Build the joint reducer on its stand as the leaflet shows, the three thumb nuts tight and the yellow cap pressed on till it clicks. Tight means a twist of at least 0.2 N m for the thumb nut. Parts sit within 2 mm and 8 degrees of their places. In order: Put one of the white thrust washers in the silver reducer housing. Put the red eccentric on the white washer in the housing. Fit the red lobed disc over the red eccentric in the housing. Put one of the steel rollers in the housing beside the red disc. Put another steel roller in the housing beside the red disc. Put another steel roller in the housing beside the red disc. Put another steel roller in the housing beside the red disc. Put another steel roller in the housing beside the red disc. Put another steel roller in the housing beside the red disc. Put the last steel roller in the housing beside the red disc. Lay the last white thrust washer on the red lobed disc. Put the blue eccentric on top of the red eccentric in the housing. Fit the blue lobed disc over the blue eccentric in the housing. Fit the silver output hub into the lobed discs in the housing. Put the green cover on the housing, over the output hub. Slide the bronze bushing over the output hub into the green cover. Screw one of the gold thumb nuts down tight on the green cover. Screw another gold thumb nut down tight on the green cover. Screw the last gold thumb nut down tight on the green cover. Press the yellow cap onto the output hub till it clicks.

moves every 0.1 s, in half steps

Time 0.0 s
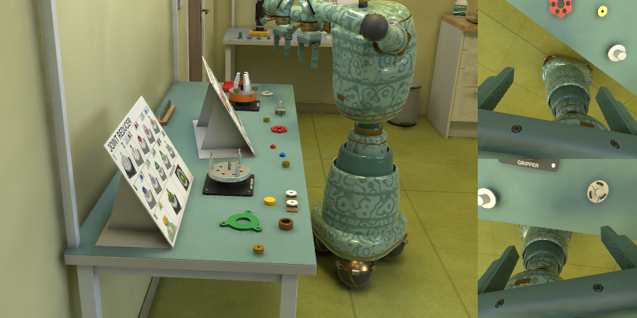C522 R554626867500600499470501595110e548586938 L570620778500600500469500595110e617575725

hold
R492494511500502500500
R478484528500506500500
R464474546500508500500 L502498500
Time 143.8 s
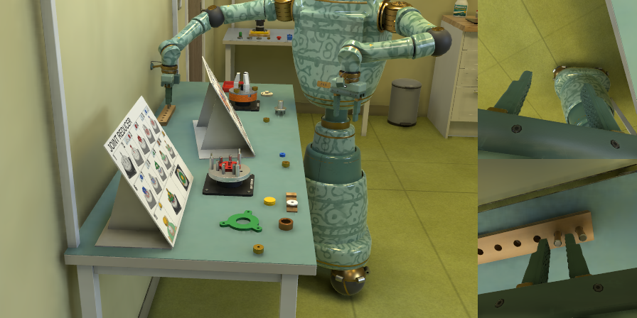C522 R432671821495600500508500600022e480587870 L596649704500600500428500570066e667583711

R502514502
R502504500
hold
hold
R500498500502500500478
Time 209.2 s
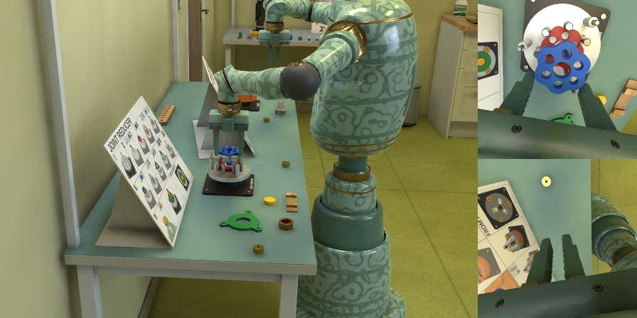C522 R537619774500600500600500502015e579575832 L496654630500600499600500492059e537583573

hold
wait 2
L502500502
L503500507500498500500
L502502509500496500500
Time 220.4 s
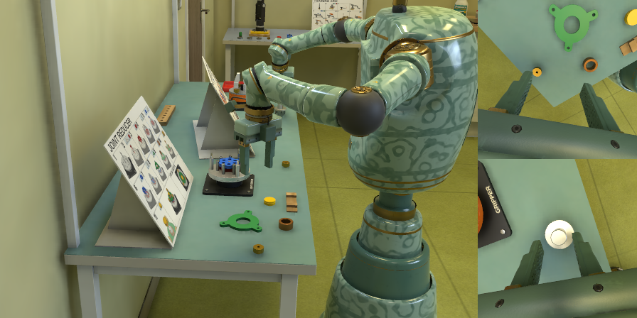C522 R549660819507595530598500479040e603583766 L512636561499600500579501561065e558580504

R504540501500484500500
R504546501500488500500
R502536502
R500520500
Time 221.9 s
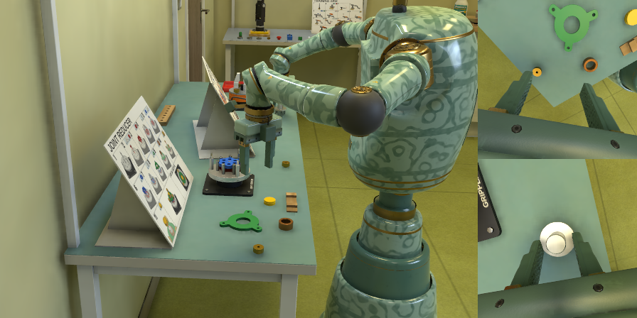C522 R550670820504595530599500486038e601587765 L512636561499600500579501561065e558580504

hold
hold
R502486498
R501464494
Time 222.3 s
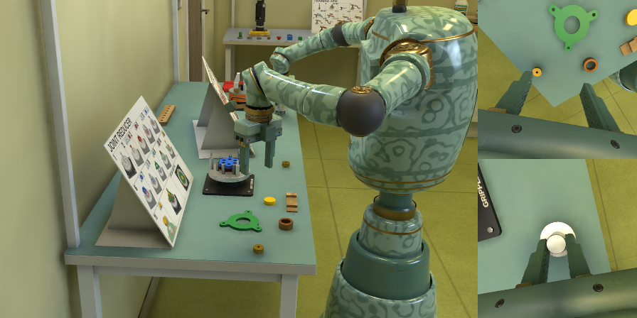C522 R550669819504595530599500487023e602586766 L512636561499600500579501561065e558580504

R497438477500498500500
R493418447500494500500
R489420416500490500500
R486438391500488500500
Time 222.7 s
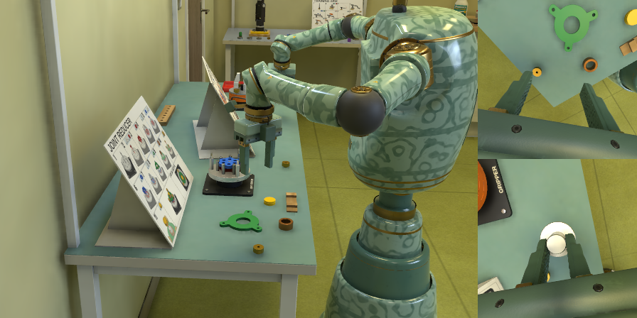C522 R548654809502595531600500491023e611579768 L512636561499600500579501561065e558580504

R483458376498486500500
R479468367498484500500
R480472363498484500500
R480472363498484500500
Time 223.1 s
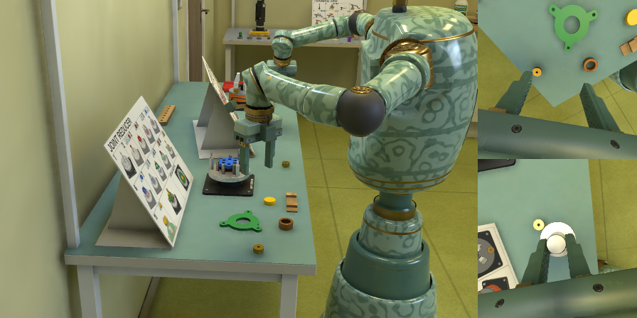C522 R544646782499595532600501502023e616577768 L512636561499600500579501561065e558580504

R479474365498484500500
R479478367498484500500
R475480364498484500500
R473480364498482498500e422504490
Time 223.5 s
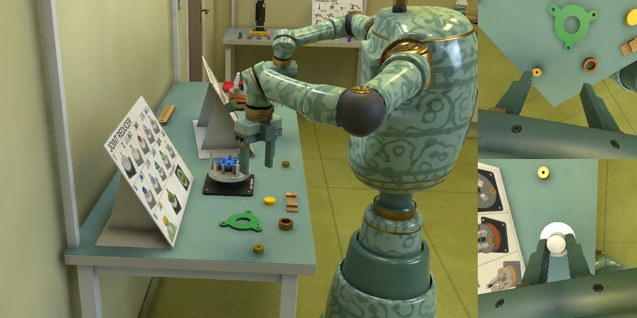C522 R540641754495595531599501514023e608579767 L512636561499600500579501561065e558580504

R471482363500482498500
R471486365500482500500
R470492363498480500500
R465496364498478500500
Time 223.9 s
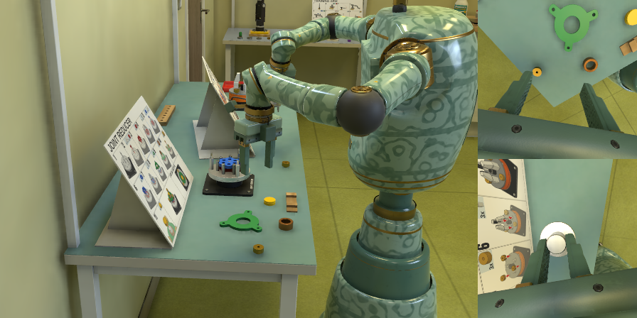C522 R534638725491595530596500527023e587580762 L512636561499600500579501561065e558580504

R460498367498476500500e386502441
R456500368498472500500e386488429
R452500367498468500500e391478418
R447498370500466502500
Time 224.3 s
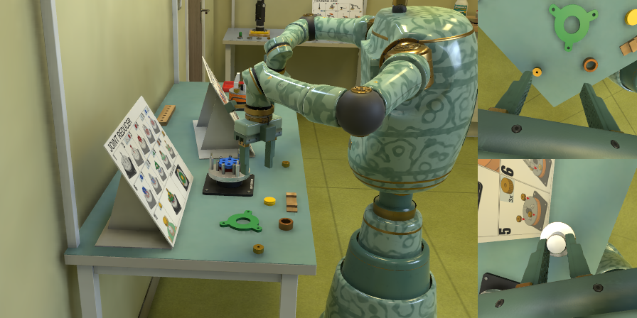C522 R525638697486595528589499546023e563578747 L512636561499600500579501561065e558580504

R445498372500462502500
R443500374498460500500
R439500373498456500500
R437500372498454502500e448506399
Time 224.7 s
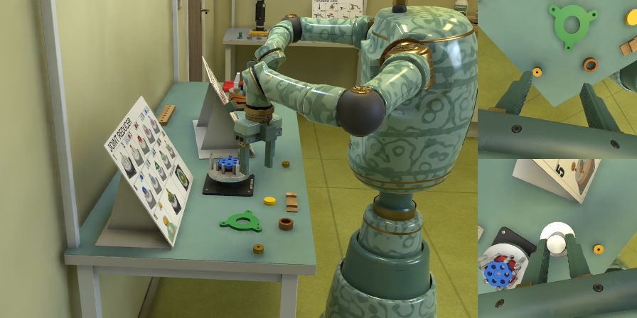C522 R513638670480595523572499569023e547577726 L512636561499600500579501561065e558580504

R436500374498454502500e458510399
R438504377498454500500e466512397
R443514390498458502500
R454524409498466502500
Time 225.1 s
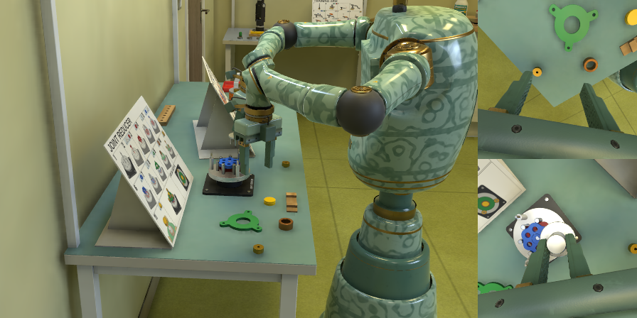C522 R501640645474595515547499588023e539579704 L512636561499600500579501561065e558580504

R470530439498476502500
R485530466498486502500
R492522488500494502500
R498512498
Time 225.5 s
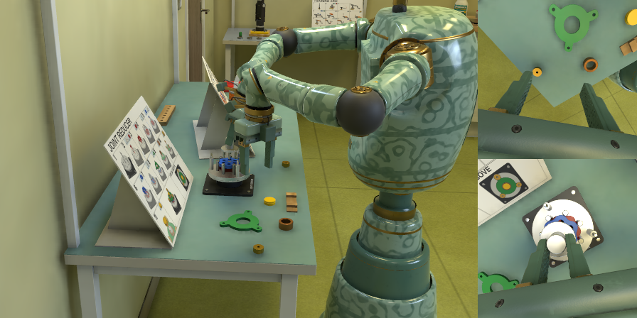C522 R496646636472595511536500593023e539583696 L512636561499600500579501561065e558580504

hold
hold
hold
R499498504
R500498508498498500500
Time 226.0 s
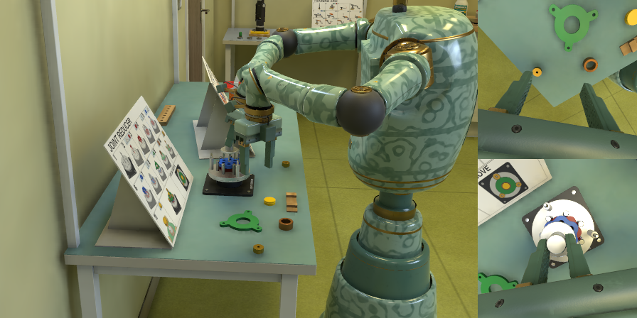C522 R496646636472595511536500593023e539583696 L512636561499600500579500561065e558580504

R502498511498496502500
R502502509
R501506504500498500500
R502510500
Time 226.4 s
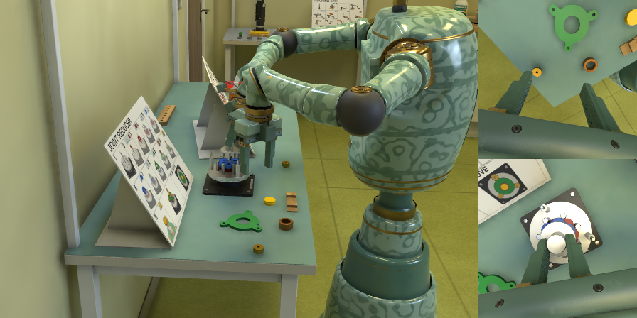C522 R496647638471595509534501594023e539584699 L512636561499600500579501561065e558580504

R502510500
R500508500
R500506500e498492498
R502506500e498490498
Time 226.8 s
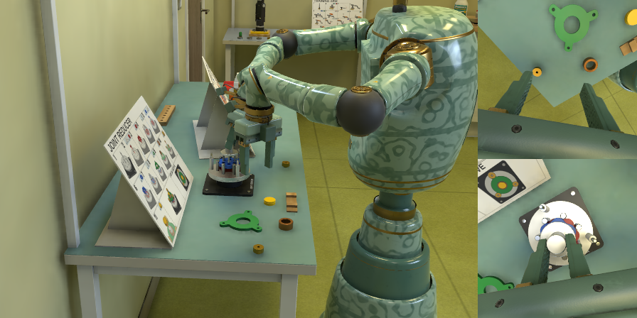C522 R496649637471595510534501594023e539584698 L512636561499600500579501561065e558580504

R502504500
R502504500
R502504500
R500504500
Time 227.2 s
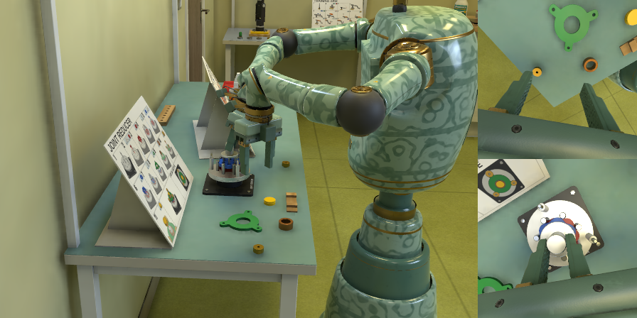C522 R496650638471595509534501594023e539584698 L512636561499600500579501561065e558580504

R500508500
R500510500
R502510500
R502510500
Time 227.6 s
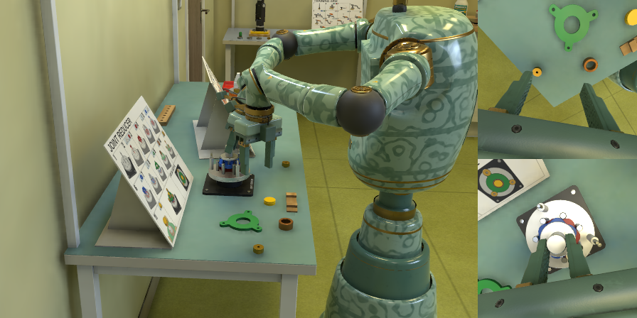C522 R496652638471595509534501594023e539585698 L512636561499600500579500561065e558580504

R502510500
R500510500
R500508500
hold
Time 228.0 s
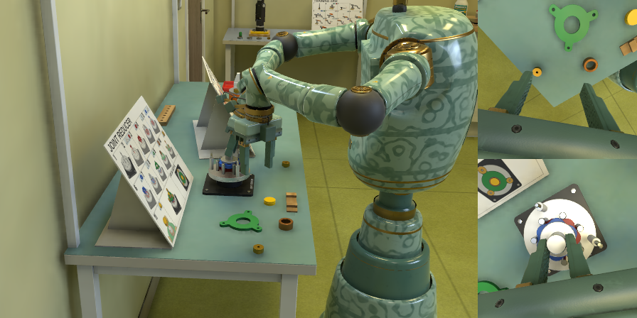C522 R496655638471595510534501594023e539587698 L512636561499600500579500561065e558580504

R502500498
hold
hold
hold
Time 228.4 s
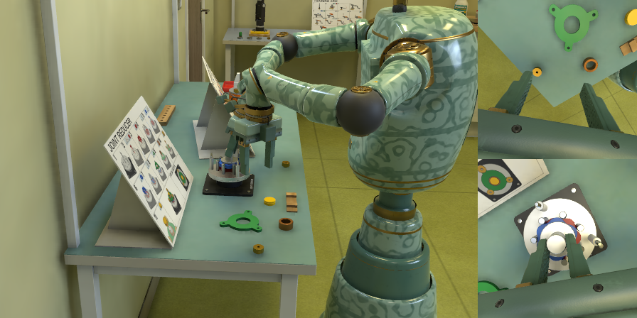C522 R496655637471595510534501594023e539587697 L512636561499600500579500561065e558580504

R500498500500500500510
R500498500500500500506
hold
R502500500
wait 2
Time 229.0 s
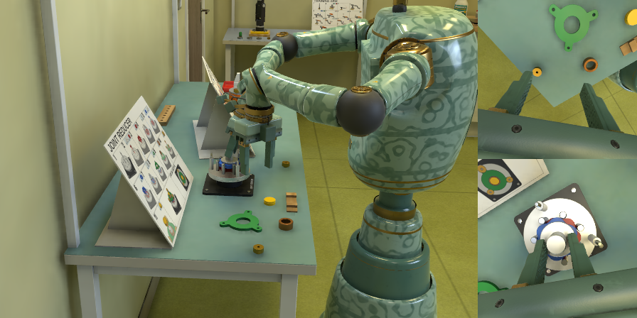C522 R496655637471595510534501594029e539587697 L512636561499600500579500561065e558580504

R500496500 L500502502500500500533
R500476500 L498520510500498500500
R502454502 L494542519500496500500
R505436505 L489570534500494500500
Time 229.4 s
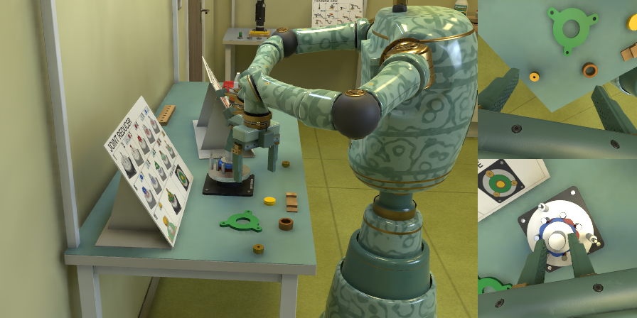C522 R497649638471595510534501594029e539583698 L511642563500600500578500562098e556582506

R514434511498500498500 L485594544500492500500
R535452530497500493500 L481608549500490500500
R559480549496500489500e511492564 L481608549502490500500
R582500568497502485500e521506584 L485596542502492500500
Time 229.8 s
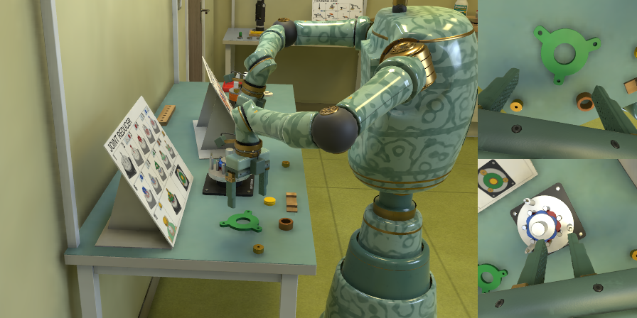C522 R505640645476597507534501594029e540577707 L507665573501600500574499567098e548593514

R597508582496502481500 L489578532502494502500
R605510585494500480500 L494552521500496502500
R609512586494500480500 L498536512
R607514586494500480500 L499518504
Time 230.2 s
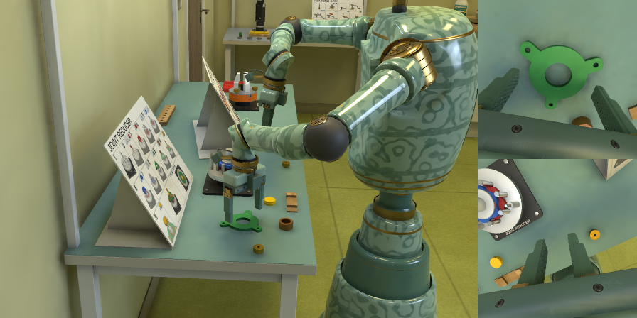C522 R527642663488599503534501594029e548579729 L506676577501600499572500569098e546600520

R600514580496502481500
R586516567495502483500 L500498500
R569520553497500485500
R546522536498500489500
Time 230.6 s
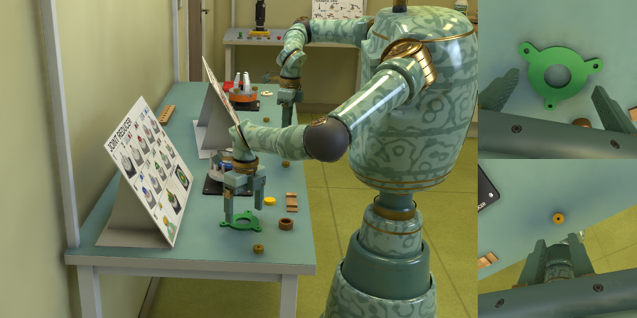C522 R543646676498600500534501594029e561581745 L506676577500600500572500569098e546601520

R526522520
R512512509
hold
R500500500
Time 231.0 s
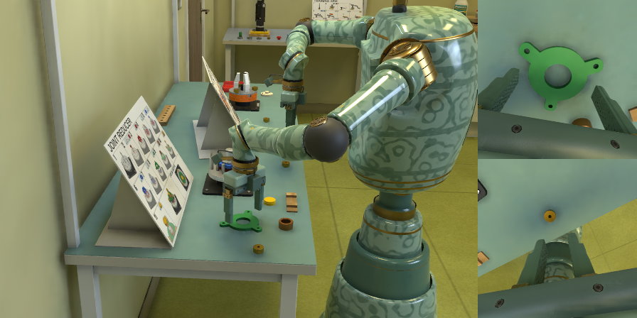C522 R545648678500600500534500594029e564582747 L506676577500600500572500569098e546601520

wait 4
L502500498
hold
hold
hold
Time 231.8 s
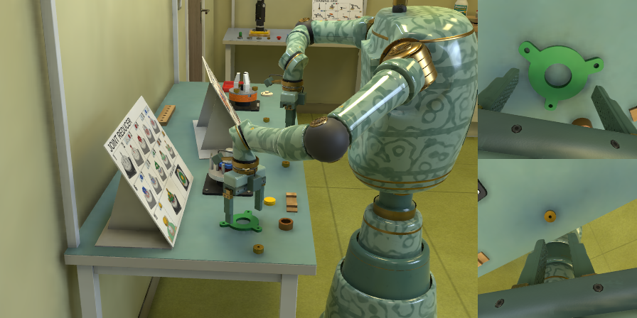C522 R545649678500600500534500594029e564582747 L506676577500600500572500569098e546601520

L500512502
L499524504
L500526502502500500500
L500520502
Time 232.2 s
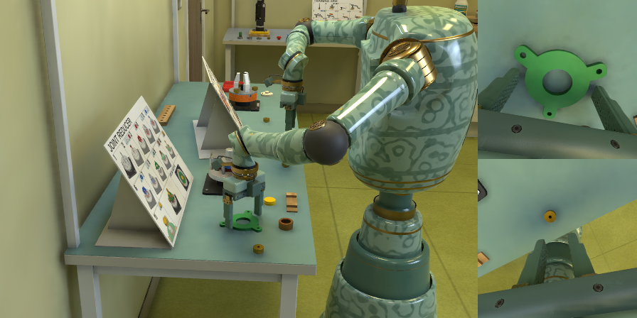C522 R545649678500600500534500594029e564582747 L506680577500600500572500569098e546603521

L500510500
hold
hold
L502500500500500500460
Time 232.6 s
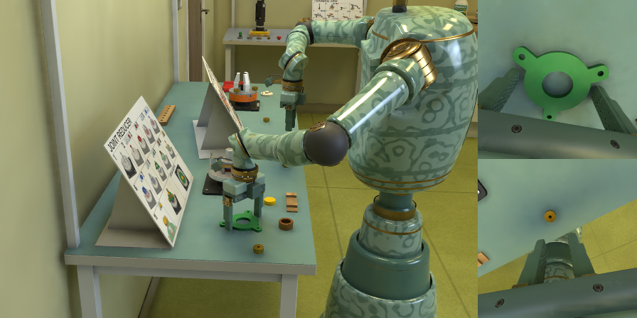C522 R545649678500600500534500594029e564582747 L506681577500600500572500569095e546603521

L500500500500500500460
L500500500500500500460
L500498500500500500490
L500494500500500500490
L502474502500500500490
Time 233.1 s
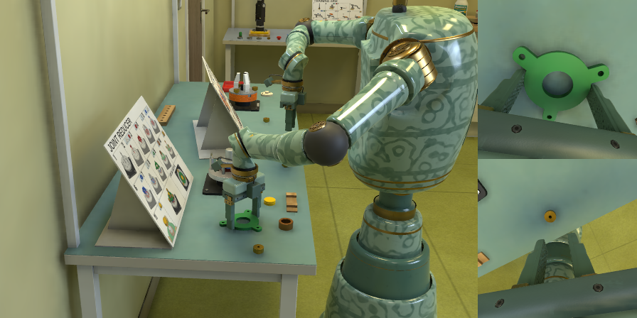C522 R545649678500600500534500594029e564582747 L506680577500600500572500569083e546603521

L500446508
L496414528500504500500
L493394554500508500500
L488400587498514500500
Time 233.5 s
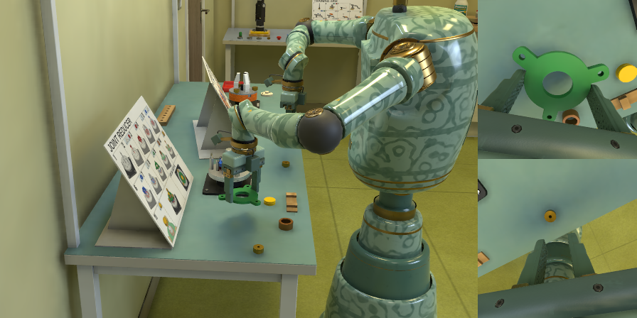C522 R545649678500600500534500594029e564582747 L504662585499600501575500566083e542597522

L484422613498516498500
L481438631500518498500
L480450633500520500500
L480456633500520502500
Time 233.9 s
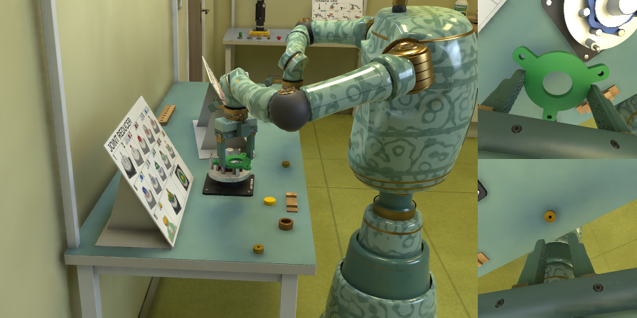C522 R545649678500600500534500594029e564582747 L500650612501600499583500555083e529592543

L481462631502520500500
L483476619502518500500
L487494593502514502500
L492510560502508502500
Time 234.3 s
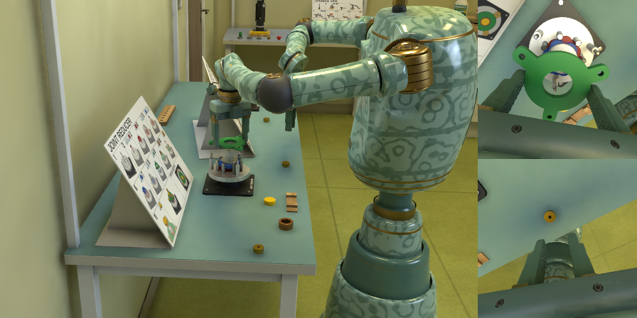C522 R545649678500600500534500594029e564582747 L496646635501600499589500545083e523589567

L496520530
L498516508502502500500
hold
L500500498
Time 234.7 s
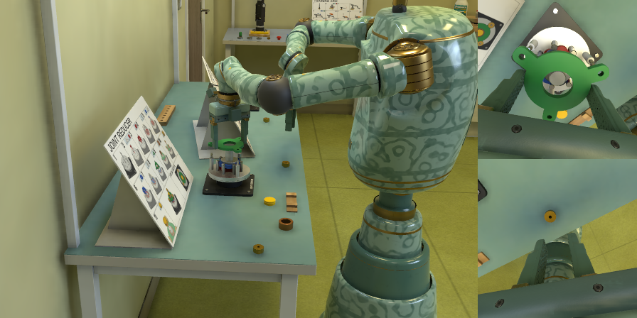C522 R545649678500600500534500594029e564582747 L496649637501600500590499544083e524591571

hold
L500500500
L500504500500500502500
L502508500502500502500
L502510500
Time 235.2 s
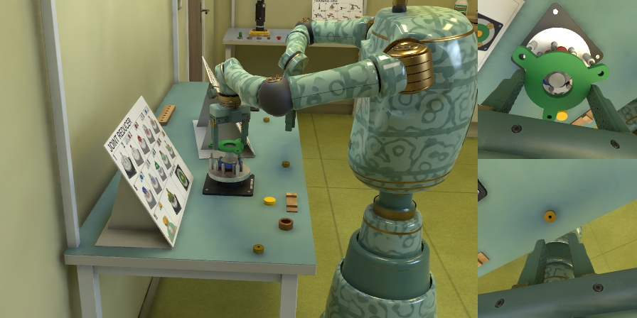C522 R545649678500600500534500594029e564582747 L496651637500600501590500544083e524592570

L500510498
L500510500
L502510500
L502510500
